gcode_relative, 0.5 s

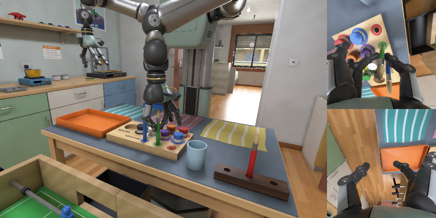R 479 -339 270, 1 1 -100, -15 99 1, 56, tips 0 -38 145, 23 99 132, 0 36 147, -23 99 132. L 587 211 97, -5 2 -100, 96 -26 -5, 8, tips 0 14 144, 23 -77 145, 0 -12 146, -23 -78 145. Base. Camera 1013 542 318, -77 -56 -29, -59 80 2

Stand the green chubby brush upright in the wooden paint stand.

T1 G91 G1 X0.0 Y0.0 Z0.0 A0.0 B0.0 C0.0 S56.3
T2 G91 G1 X-0.1 Y-0.4 Z-1.9 A0.0 B0.0 C0.0 S13.8
T2 M100 (thumb) 0.0 15.3 5.2
T2 M100 (index) 0.0 -1.5 -0.5
T2 M100 (middle) 0.0 -21.6 8.6
T2 M100 (ring) 0.0 -1.5 -0.5
